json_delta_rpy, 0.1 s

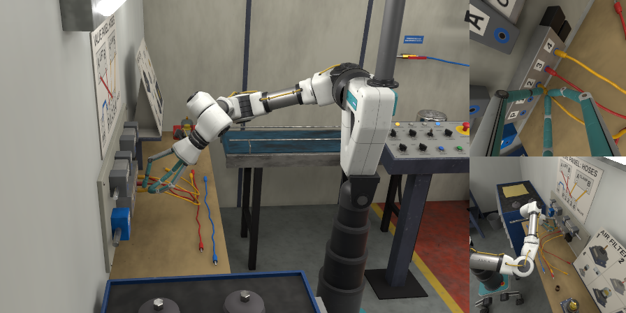R 653 64 997, 67 5 -74, -74 -6 -67, 8, tips 0 -18 199, 7 3 198, -5 3 198. Base. Camera 427 1265 1656, -2 -91 -41, -100 0 4

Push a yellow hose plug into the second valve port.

{"arm": {"position": {"x": 2.3, "y": 0.9, "z": 1.0}, "grip": 0.07}}
